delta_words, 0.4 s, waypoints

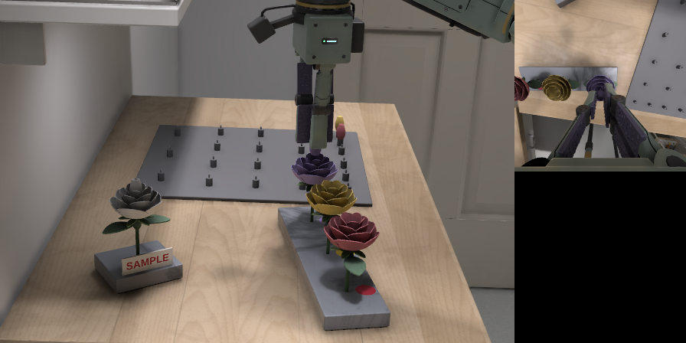R 81 338 980, 0 100 0, -15 0 99, 12. Base. Camera 1327, 1 37 93, 100 -3 0

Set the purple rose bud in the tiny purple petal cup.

R down 6 close 1 B500500500
